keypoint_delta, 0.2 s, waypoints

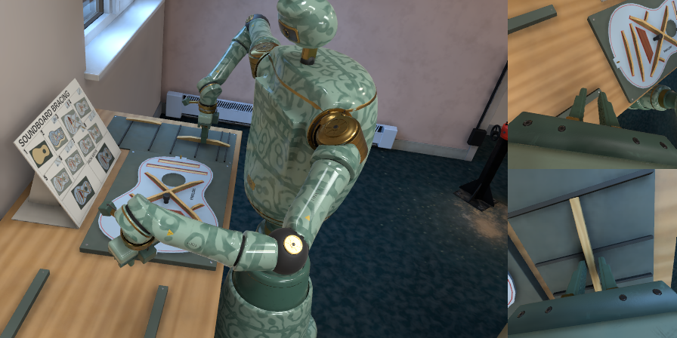R -55 914 1557, 1 100 0, 7 0 100, 23. L -149 772 759, -11 90 42, 71 -23 67, 22. Base. Camera 940, 8 55 83, 99 -15 0

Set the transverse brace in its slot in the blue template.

R499500500 L500500500 B500500500
